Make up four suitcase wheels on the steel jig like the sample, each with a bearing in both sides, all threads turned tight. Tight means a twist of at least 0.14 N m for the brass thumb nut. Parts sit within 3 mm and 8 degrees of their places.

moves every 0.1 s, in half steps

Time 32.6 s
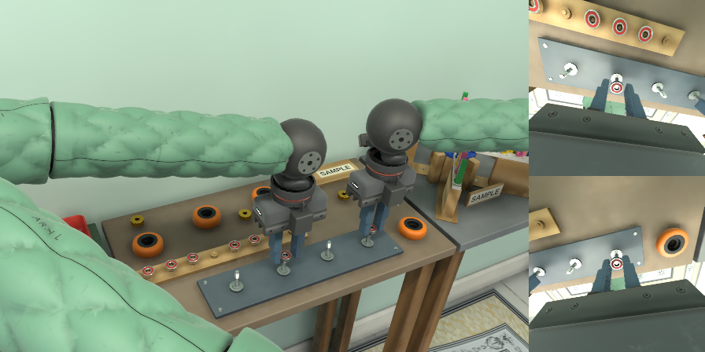C535 R557656435500600500590500544022e682598433 L516656415500600500589500545030e410572355

hold
hold
R503494497 L503494497
R503486497 L502486496
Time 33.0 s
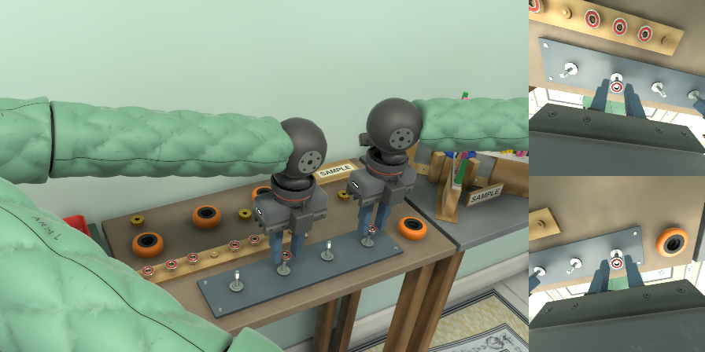C535 R557655435500600500590500544028e682598433 L517655415500600500589500545028e410572355

R502486499 L502486496
hold
R502500499
hold
R503500497500500500483 L502500499501500502483
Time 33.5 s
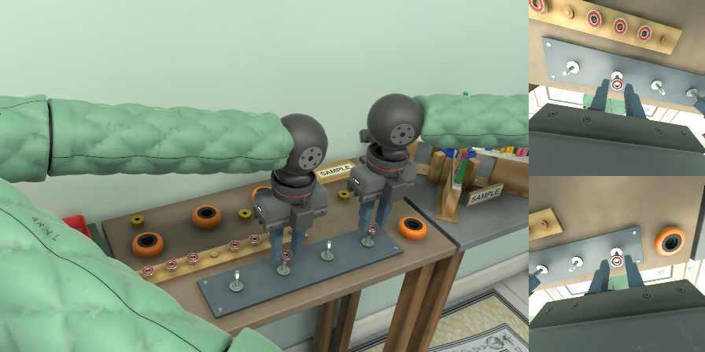C535 R557654435500600500590500544028e682597433 L517654414500600500589500545028e410571355

hold
L502500499500500500500
hold
R502502499
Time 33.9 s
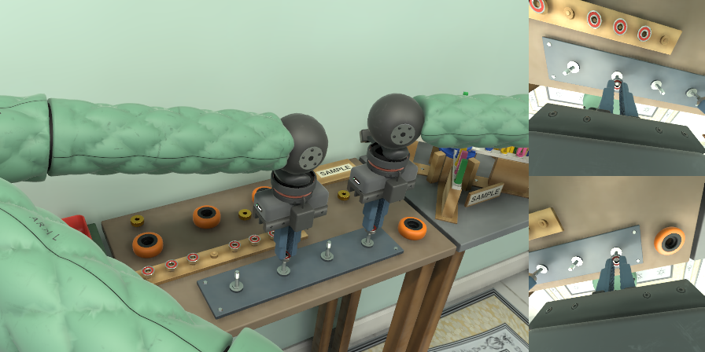C535 R557654435500600500590500544011e682597433 L517654415500600500589500545011e410571355

R502510499 L502510499
R500522500 L503520500
R500528500 L503528500
R502538499 L502538499
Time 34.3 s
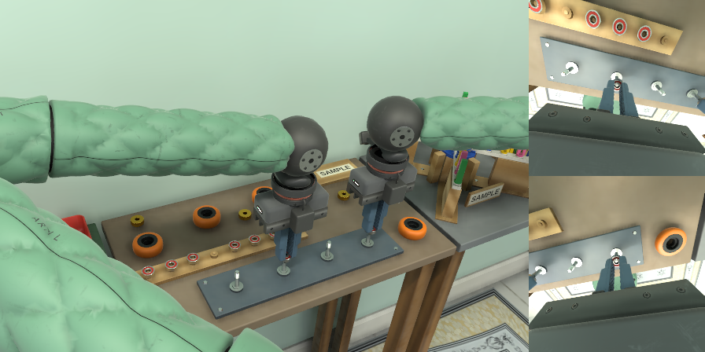C535 R557655435500600500590500544011e682598433 L517655415500600501589500545011e410572355

R502546499 L500544500
R502548499 L500544500e506512513
R502548499 L502546499
R502546499 L502538499
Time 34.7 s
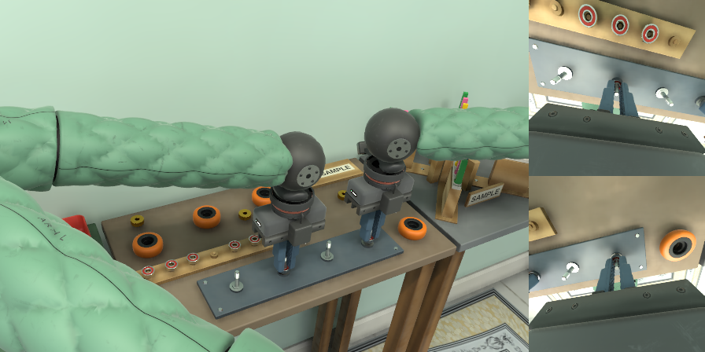C535 R557661435500600500590500544011e682602433 L517662415500600500589500545011e410574357

R503538497 L500530497
L500530497
R502518499 L500518497
R502506499 L502504499
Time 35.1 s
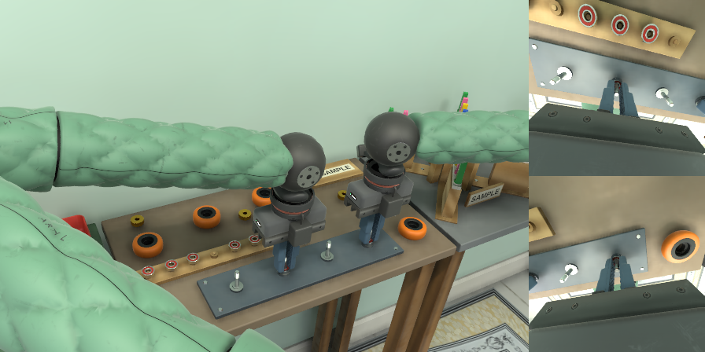C535 R557662435500600500590500544011e682602433 L517662415500600500589500545011e410574357

R503500497 L500500497
Re500494500
hold
L503500497
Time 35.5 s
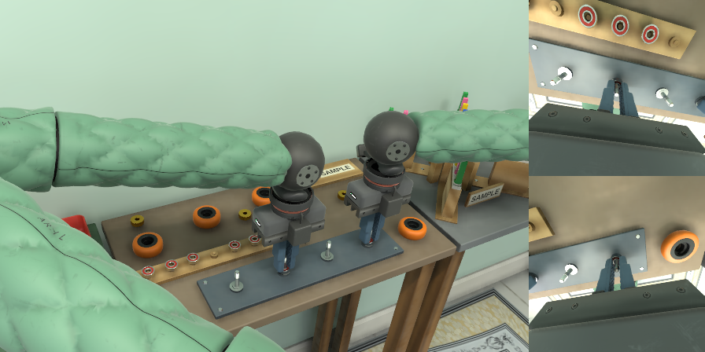C535 R557662435500600500590500544011e682601433 L516662415500600500589500545011e410574357

L503500497
hold
R502490499501500502520 L502490499500502500520
R502460499 L502464499500510500500
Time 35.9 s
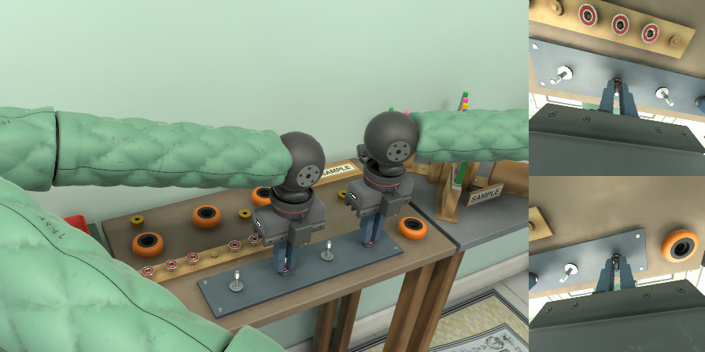C535 R557661435500600500590500544011e682601433 L517661415500600500590500544011e410574357

R496432498 L499436498500518500500
R483414498e480452504 L489416499501526502500e493472472
R462424501 L468424503501532502500e485480460
R429458502 L437456505500534500500e473504442
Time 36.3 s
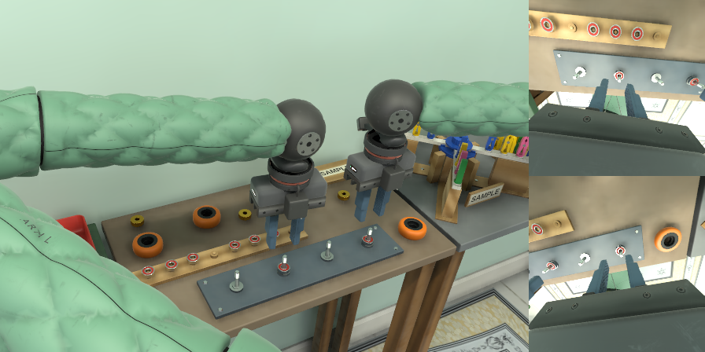C535 R553646435500600501590500544031e679593433 L514646415500600501596500529031e408570351

R403492502 L414490509499534498500
R392510504 L401510509498534501500
R396514505 L404516509501534502500
R399520503e394508510 L405520508501536502500e469538435
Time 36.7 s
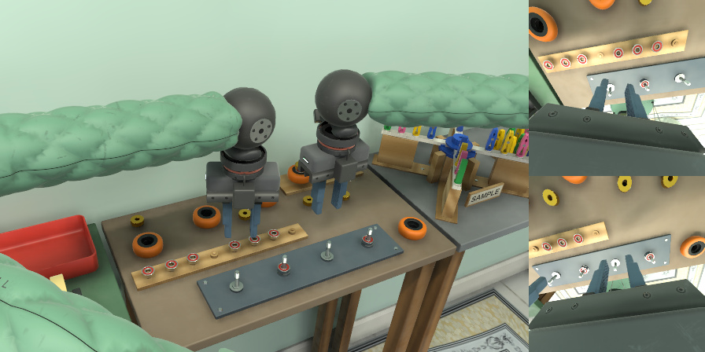C535 R532646436500600500590500544031e658593437 L495646417500600500600500505031e400577336

R405528501e399512506 L411528506500536500500e476536442
R410542501e406522502 L420540506498534501500e479532452
R432554502e428530500 L439554504500530503500
R466556502 L470552504501520502500e494522489
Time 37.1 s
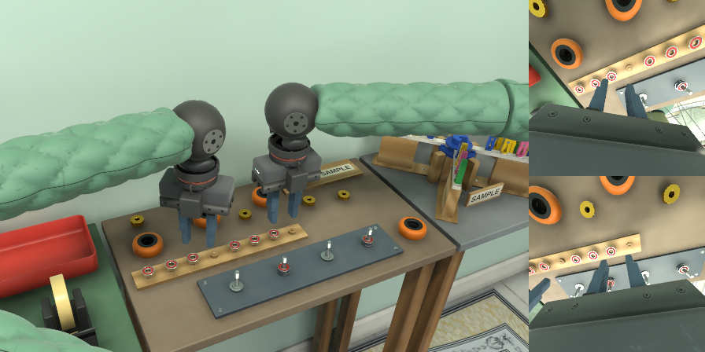C535 R514654436500600500590500544031e640596437 L478654419500600500598500481031e396584325

R490544500 L492540499
R500522497 L502518499
R502512496500498500500 L502510496
hold
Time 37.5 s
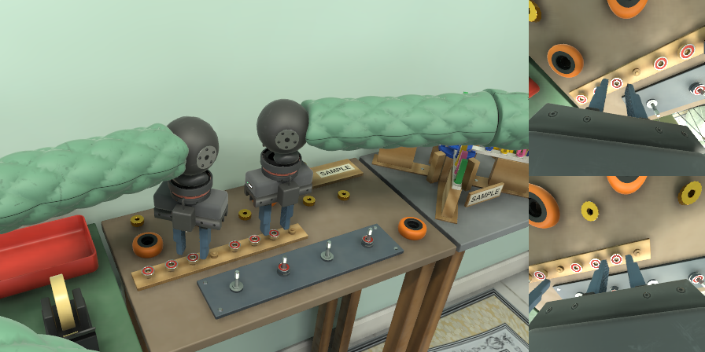C535 R513659437500600500589500545031e638599437 L477659418500600500597500477031e395586325

R502500499
R502502499 L503504500
R502512499 L503512500
R502520499 L502518499
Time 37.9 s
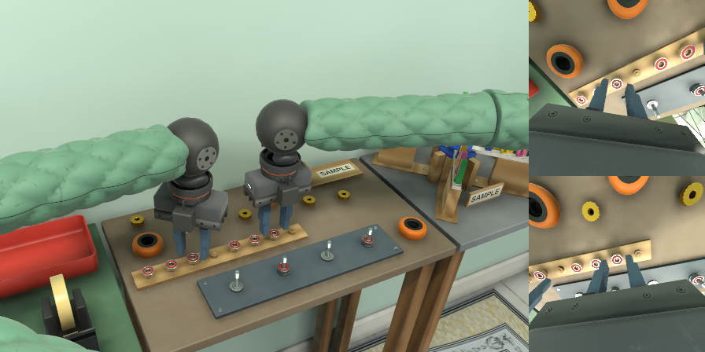C535 R512660437500600500589500545031e638599437 L477660419500600500597500477031e395586325

R502520499 L502518499
R502512499 L502514499
L503508497
R502502499
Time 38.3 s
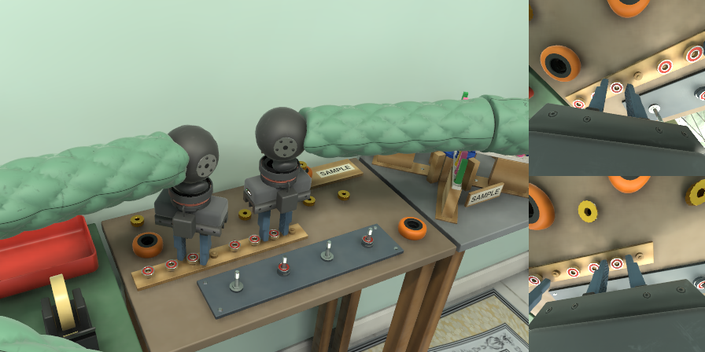C535 R513663437500600500589500545031e638601437 L477663419500600500597500477031e395587325

hold
hold
R502500499500500500478 L502500499500502500478
hold
hold
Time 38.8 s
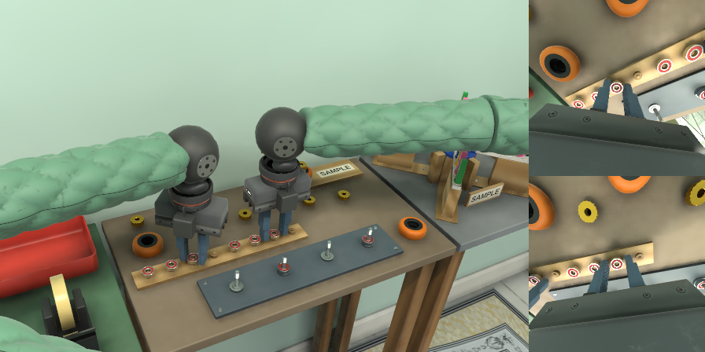C535 R512663437500600500589500545021e638601437 L477663419500600500597500476021e395587325

hold
R505488496 L505490496500496500500
R512456493 L509462492500490500500
R531430485 L524440482501480502500
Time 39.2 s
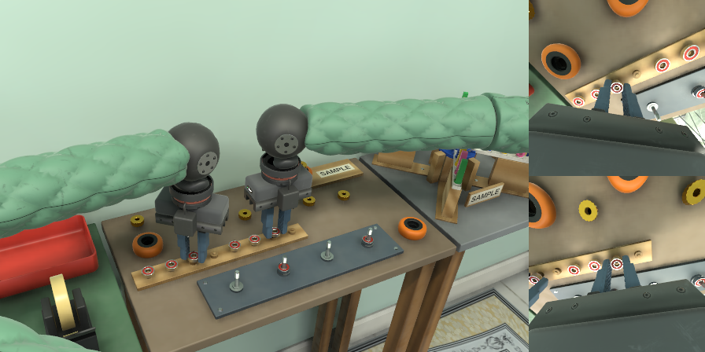C535 R513660436500600500589500545021e639599437 L478660418500600500598500479020e395587325

R563430469 L550436464500472500500e505474506
R588452456 L572452449498466501500
R601472450 L581472441498464501500
R591496456 L572494449500470500500
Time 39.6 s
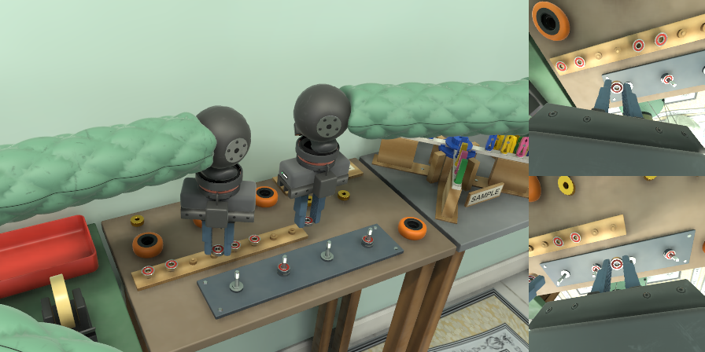C535 R529648429500600501589500545021e655594437 L490650409499600500600501502020e397582327

R558526470 L547520466499480498500
R527542486e520522499 L522532482499490498500
R508532494e506516501 L508524494
R503510497e503500500
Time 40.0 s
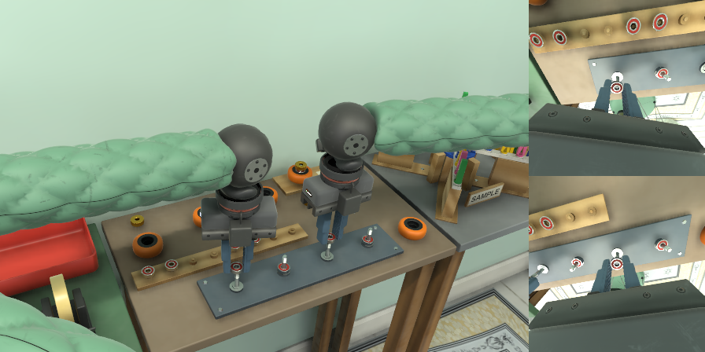C535 R536654425500600500589500545021e661597437 L496654405500600500599500512020e397582330

R503500497 L503500497
hold
hold
hold
hold
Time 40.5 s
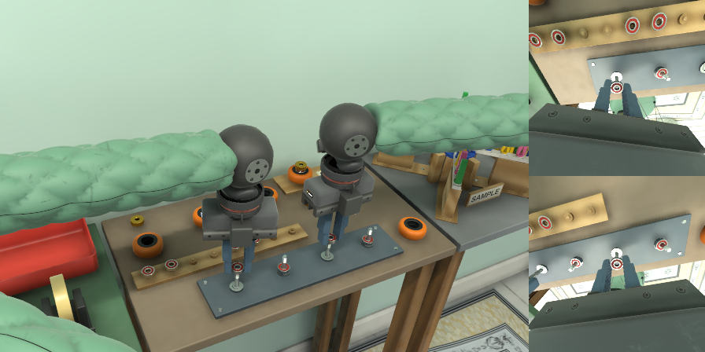C535 R537654425500600500589500545021e662596437 L496654405500600500599500511020e397582330

hold
R502504499 L500504500
R502508499 L500508500
R500512500 L502514499e501498504
R502514499 L502516499e501498504
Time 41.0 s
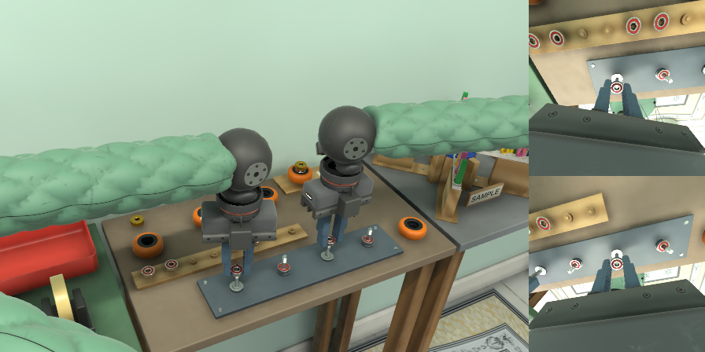C535 R536656425500600500589500545021e661597437 L496656405500600500599500511020e397582330

R502510499 L502510499
hold
hold
R502500499 L502500499
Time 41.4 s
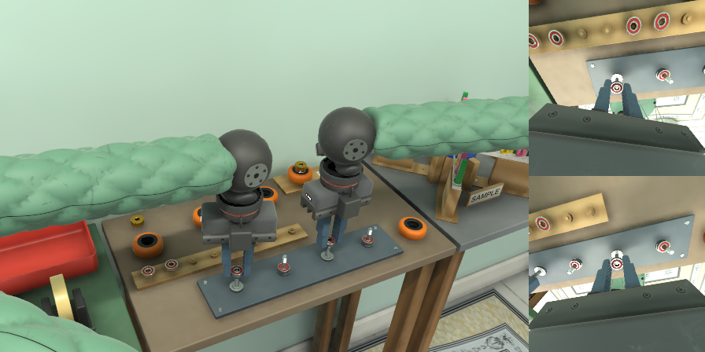C535 R536656425500600500589500545021e661597437 L496656405500600500599500511020e397582330

hold
hold
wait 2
R502502499500500500510 L502500499500500500510
R502502499500500500507 L502500499500500500508
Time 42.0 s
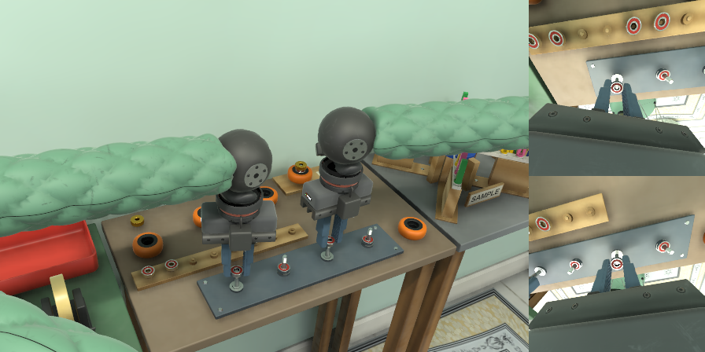C535 R536656425500600500589500545021e661597437 L496656405500600500599500511020e397582330

hold
hold
R503496497 L502496499
R503486497 L503488497
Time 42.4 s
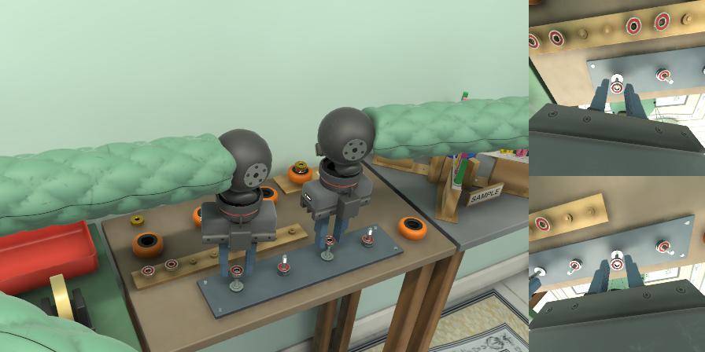C535 R536656425500600500589500545028e661597437 L496656405500600500599500511028e397582330

R503484497 L503486497
hold
R502498499
hold
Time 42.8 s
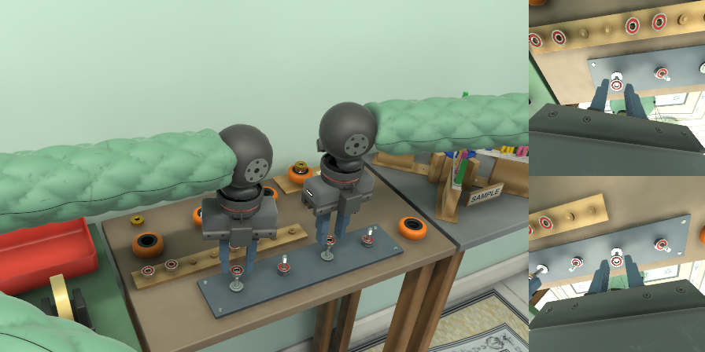C535 R537654425500600500589500545028e662596437 L496654405500600500599500511028e397582330

hold
R502502499501500502483 L500500497500500500482
hold
L502500499
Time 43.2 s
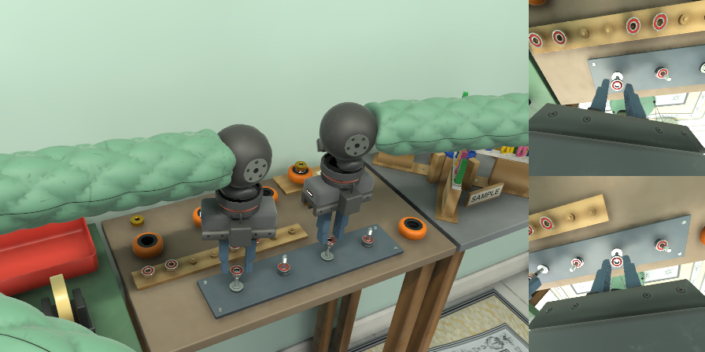C535 R536654425500600500589500545012e662596437 L496654405500600500599500511016e397582330

hold
hold
hold
R503506497 L502506499
R503518497 L503516497
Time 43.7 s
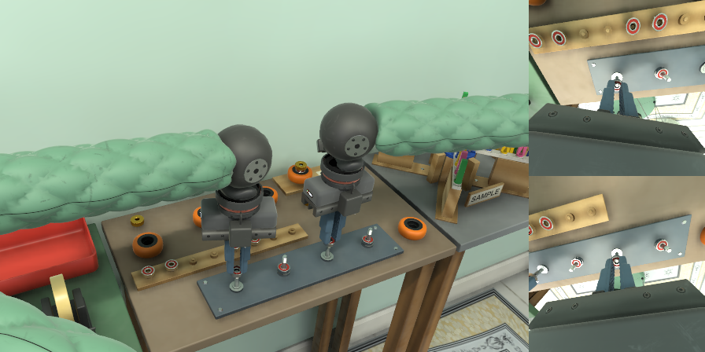C535 R537654425500600500589500545011e662596437 L496654405500600500599500511011e397582330

R503528497 L503526497
R502534499 L502534496
R502544499 L500542497500500500500
R502548499 L502544499
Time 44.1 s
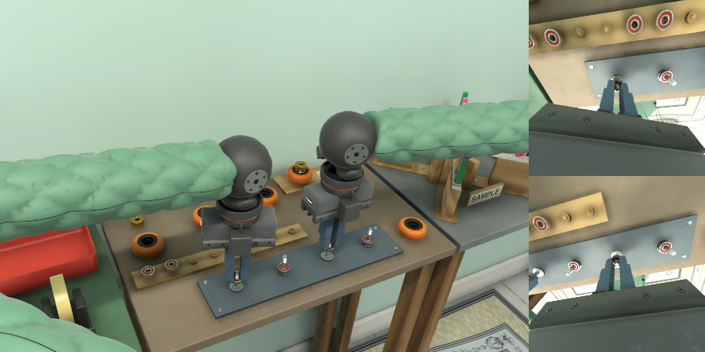C535 R537658425499600501589500545011e662599437 L496659405500600500599500511011e397583331

R502548499 L502542499
R502548499 L502540499e505502512
R502542499 L500534497e501504507
Le504504507
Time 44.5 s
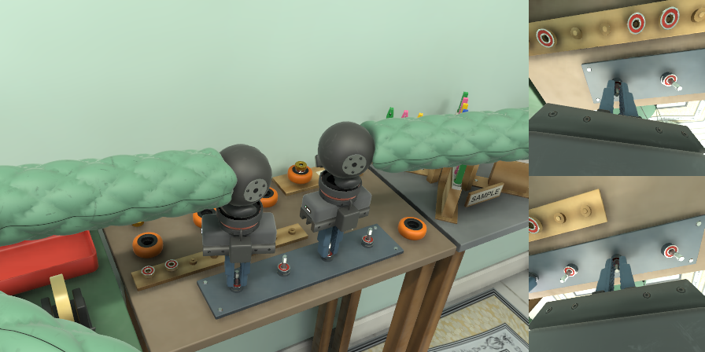C535 R536662425499600501589500545011e661601437 L496662405500600501599500511011e397584332

R502522499e498508501 L500524497
R502508499 L500508497
R502502499 L500502497
R502500499500500500500 L502500496
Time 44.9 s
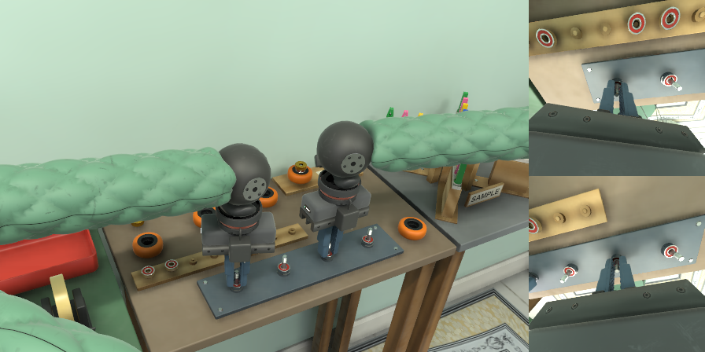C535 R536662425500600500589500545011e661601437 L496662405500600500599500511011e398583331

hold
R503500497 L503500497
hold
hold
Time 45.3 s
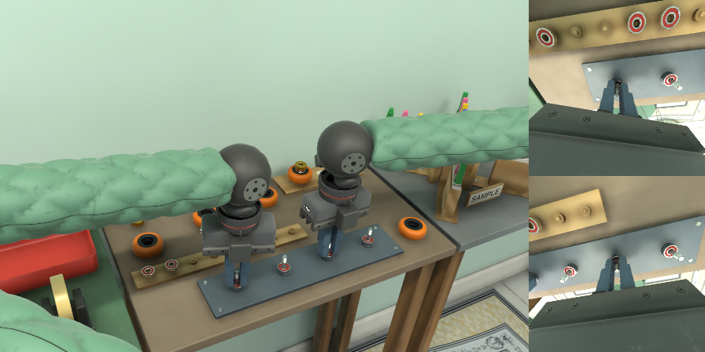C535 R537662425500600500589500545011e662601437 L496662405500600500599500511010e397583331

hold
hold
L503500497
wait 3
R502466499500500500540 L502468499500496500540
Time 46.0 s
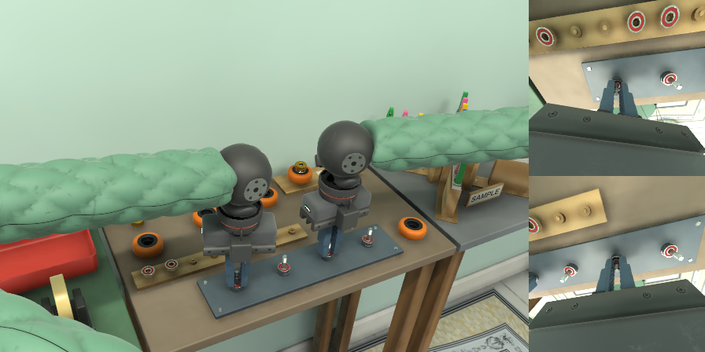C535 R537662425500600500589500545011e662601437 L497661404500600500599500511010e398583331

R504432499500500500540 L500436503500492500540
R522412508500500500540e519448495 L496414517500488500540
R544422518500500500530 L489422537500484500540
R573450536 L479450566500482500540e511476522
